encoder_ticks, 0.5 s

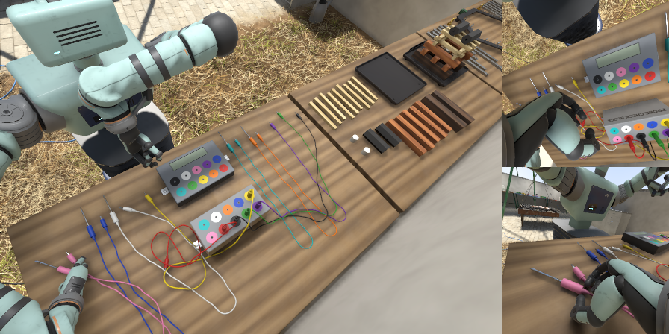R joints 95 71 -92 70 -98 139 37, 471 -358 822, -49 -28 -83, -49 87 0, 10, tips 14 23 90, 14 56 92, 5 37 62. L joints 144 40 -82 114 -116 101 98, 453 -24 1038, 89 22 -40, 31 36 88, 10, tips 14 -23 91, 15 -56 92, 5 -36 62. Torso joints 120. Base. Camera 765 -100 1584, -25 40 -88, 68 72 14
3132,2853,999,2846,931,3630,2470,10,14,23,90,14,56,92,5,37,62,3681,2504,1120,3343,725,3201,3163,10,14,-23,91,15,-56,92,5,-36,62,120,0,0,2048

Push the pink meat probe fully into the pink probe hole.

3114,2879,1007,2879,939,3608,2485,11,14,23,90,15,56,91,5,37,62,3681,2501,1119,3340,725,3201,3162,10,14,-24,91,15,-55,92,5,-36,62,120,0,0,2048
